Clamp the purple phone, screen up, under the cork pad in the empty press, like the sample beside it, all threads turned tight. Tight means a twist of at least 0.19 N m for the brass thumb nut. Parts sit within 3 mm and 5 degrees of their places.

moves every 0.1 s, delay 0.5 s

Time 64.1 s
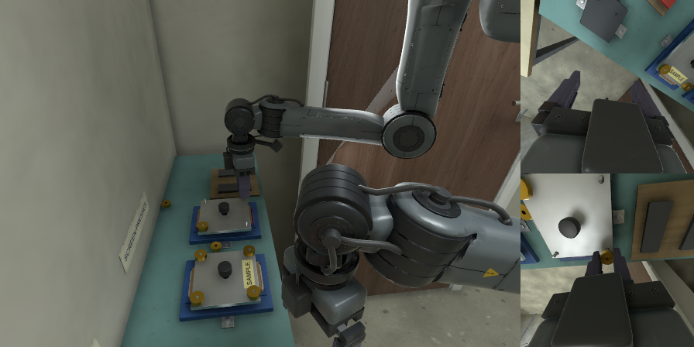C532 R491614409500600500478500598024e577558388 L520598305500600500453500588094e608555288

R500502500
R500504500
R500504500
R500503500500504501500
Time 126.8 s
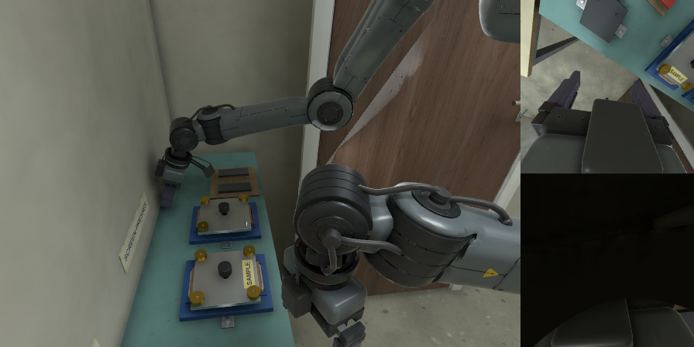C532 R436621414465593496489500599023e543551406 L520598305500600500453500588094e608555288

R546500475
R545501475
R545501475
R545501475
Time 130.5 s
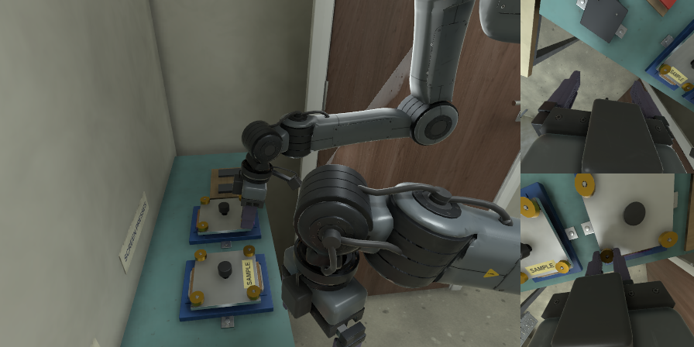C532 R494617383489599500501500600023e588557394 L520598305500600500453500588094e608555288

R499500500500550500500
R499500501500549500500
R499500501500549500500
R499500501500549500500
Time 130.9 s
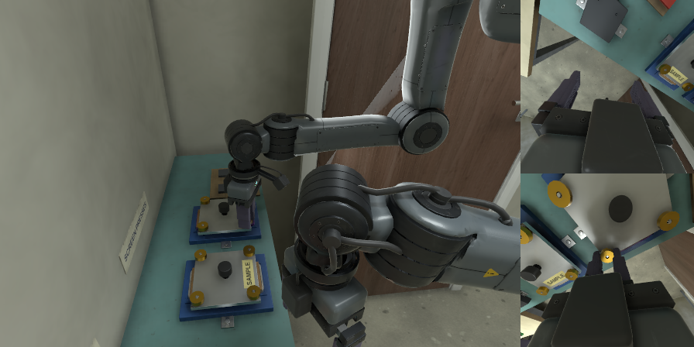C532 R494617383500600500545500589023e584558392 L520598305500600500453500588094e608555288

R499500501500549500500
R499500501500549500500
R499500501500549500500
R499500501500549500500
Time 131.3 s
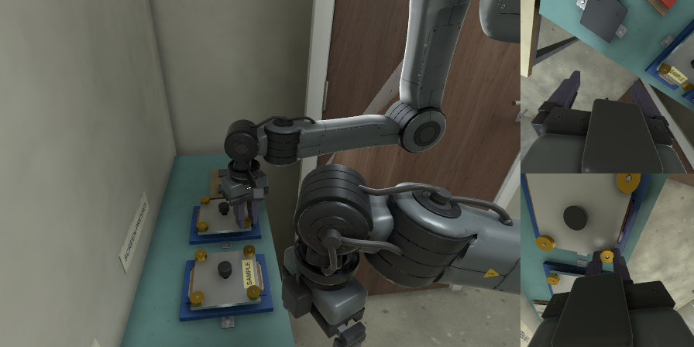C532 R494617383500600500594500533023e583558394 L520598305500600500453500588094e608555288

R499500501500549500500
R499500501500550500500
R500500501500550500500
R500500501500549500500e492500502
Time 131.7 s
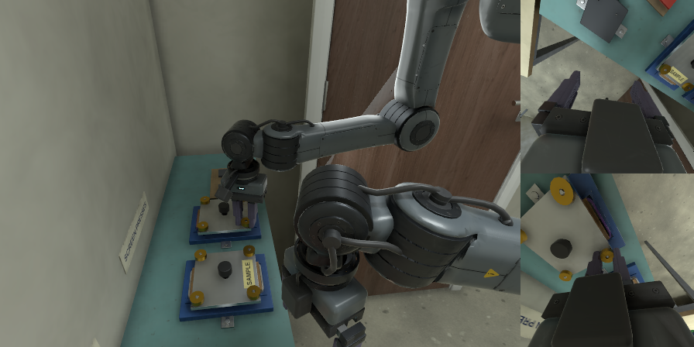C532 R493617383500600500591500459023e580558396 L520598305500600500453500588094e608555288

R500500501500549500500
R500500501500545500510
R500500501500528500500
hold
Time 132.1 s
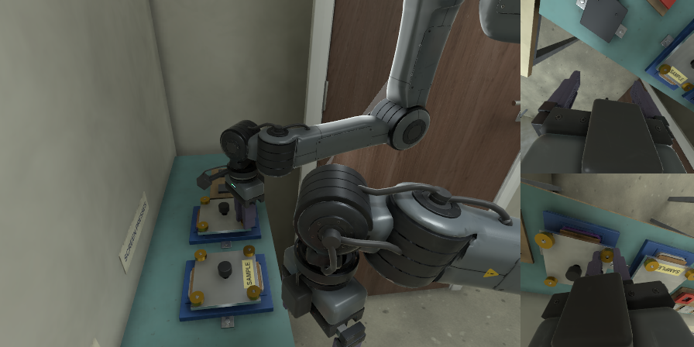C532 R493617383500600500537500407023e575558398 L520598305500600500453500588094e608555288

hold
hold
hold
hold
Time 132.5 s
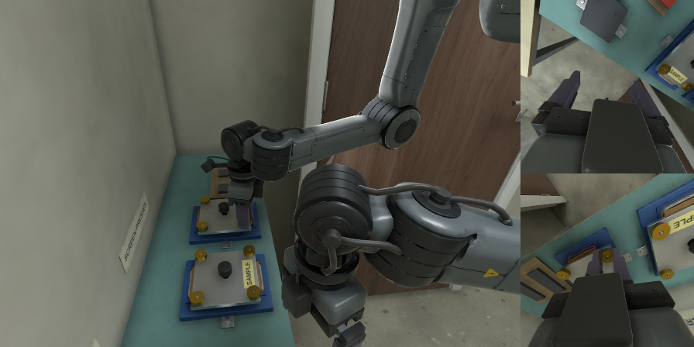C532 R493617384500600500469500405023e572558399 L520598305500600500453500588094e608555288

R500500500500477500500
R500501500500454500500
R501501500500446500500
R501500500500446500500
R500500500500446500500
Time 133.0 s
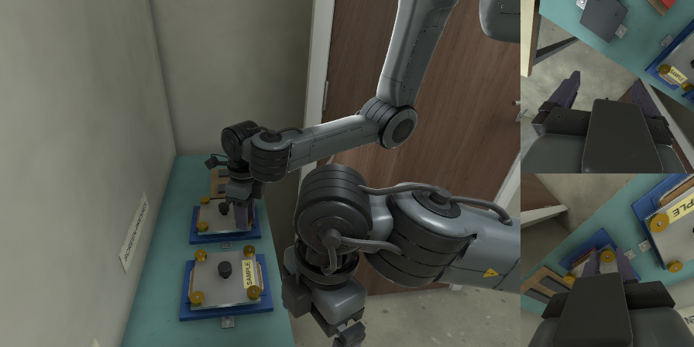C532 R493617384500600500466500406033e571558399 L520598305500600500453500588094e608555288

R500500500500446500500
R500500499500446500500
R500500500500446500500
R500500500499446500500
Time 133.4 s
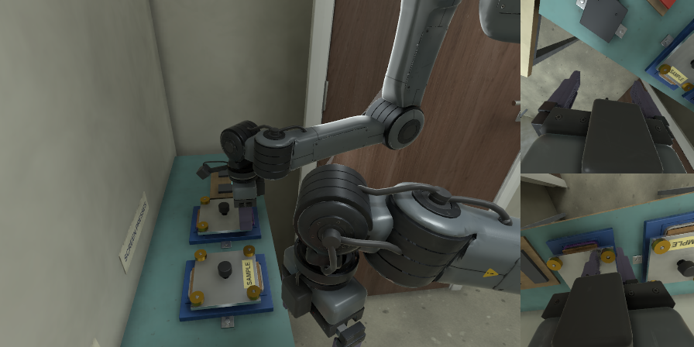C532 R493617384500600500532500405033e576558397 L520598305500600500453500588094e608555288

R500501500499446500500
R500501500500446500500
R501500500500446500500
R500500500500446500500
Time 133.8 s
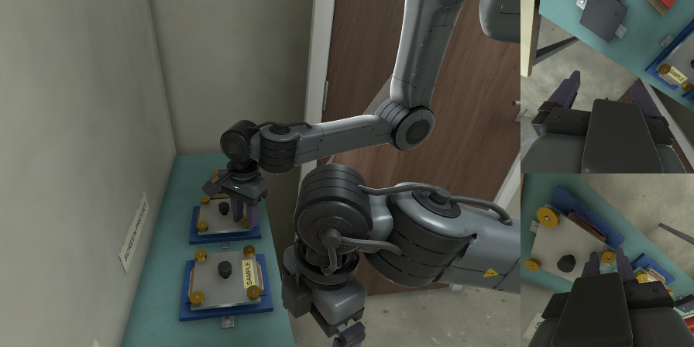C532 R493617384500600501592500460033e580558396 L520598305500600500453500588094e608555288

R500500500500446500500
R500500500500446500500
R500500500499446500500
R500500500499446500500
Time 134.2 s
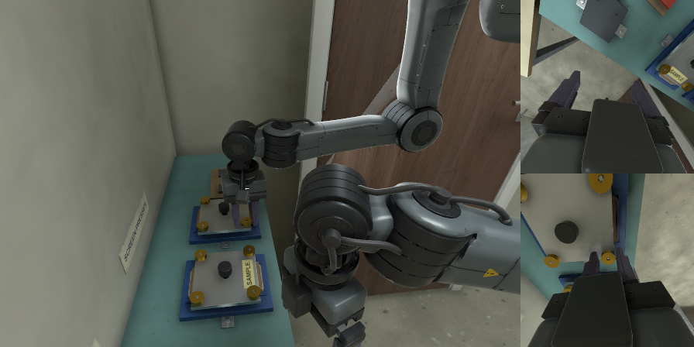C532 R493617384500600500591500541033e583558394 L520598305500600500453500588094e608555288

R500500499500446500500
R500501500500446500500
R500501500500446500500e491501493
R500500500500446500500
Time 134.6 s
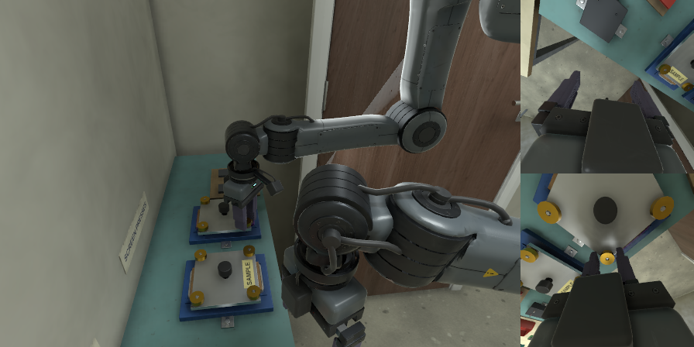C532 R493617384500600500531500595033e583558391 L520598305500600500453500588094e608555288

R500500500500446500500
R500500500500446500500
R500500500500446500500
R500500499500446500500
